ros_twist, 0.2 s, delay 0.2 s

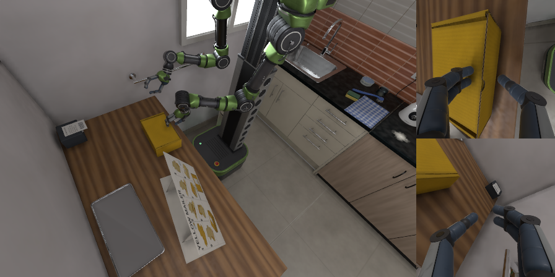R 519 -256 1011, 93 10 -34, 35 -47 81, 26, tips 0 -22 145, 12 21 146, -12 21 147. L 502 -14 919, 45 -28 -85, -88 6 -48, 44, tips 0 30 146, 12 -29 147, -12 -33 147. Base. Camera 843 658 1834, -41 -41 -81, -80 59 11

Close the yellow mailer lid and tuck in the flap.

right_twist: {linear: {x: 0.000, y: 0.000, z: 0.000}, angular: {x: 0.00, y: 0.00, z: 0.00}}
right_gripper: {position: 0.026}
right_thumb: {thumb_x: 0.000, thumb_y: 0.000, thumb_z: 0.000}
right_index: {index_x: 0.000, index_y: 0.000, index_z: 0.000}
right_middle: {middle_x: 0.000, middle_y: 0.000, middle_z: 0.000}
left_twist: {linear: {x: 0.094, y: 0.159, z: 0.079}, angular: {x: -0.82, y: -0.01, z: 0.27}}
left_gripper: {position: 0.042}
left_thumb: {thumb_x: 0.000, thumb_y: 0.000, thumb_z: 0.000}
left_index: {index_x: 0.000, index_y: 0.000, index_z: 0.000}
left_middle: {middle_x: 0.000, middle_y: -0.007, middle_z: 0.006}
cmd_vel: {linear: {x: 0.000, y: 0.000}, angular: {z: 0.00}}
